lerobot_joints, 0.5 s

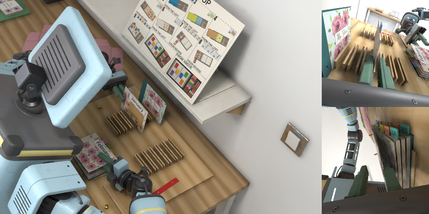R joints 95 63 -93 127 -24 32 -7, 335 -72 67, -18 97 -18, 0 -18 -98, 30. L joints 82 45 -54 80 142 -65 101, 565 153 73, -2 -99 -17, -99 0 11, 10. Torso joints 338. Base. Camera -156 -919 1380, 45 53 -72, 82 -56 10
{"right_j1.pos": 95.3, "right_j2.pos": 63.1, "right_j3.pos": -93.0, "right_j4.pos": 127.0, "right_j5.pos": -24.2, "right_j6.pos": 32.4, "right_j7.pos": -7.2, "right_grip.pos": 27, "left_j1.pos": 82.1, "left_j2.pos": 44.9, "left_j3.pos": -54.3, "left_j4.pos": 79.8, "left_j5.pos": 141.9, "left_j6.pos": -65.4, "left_j7.pos": 100.9, "left_grip.pos": 9, "t1.pos": 338.1, "forward.pos": 0.0, "left.pos": 0.0, "turn_left.pos": 0.0}

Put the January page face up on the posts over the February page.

{"right_j1.pos": 93.0, "right_j2.pos": 70.6, "right_j3.pos": -88.5, "right_j4.pos": 126.6, "right_j5.pos": -21.8, "right_j6.pos": 40.0, "right_j7.pos": -14.7, "right_grip.pos": 22, "left_j1.pos": 82.0, "left_j2.pos": 44.3, "left_j3.pos": -54.3, "left_j4.pos": 80.3, "left_j5.pos": 141.4, "left_j6.pos": -64.5, "left_j7.pos": 100.6, "left_grip.pos": 0, "t1.pos": 338.1, "forward.pos": -0.1, "left.pos": 0.2, "turn_left.pos": 0.0}
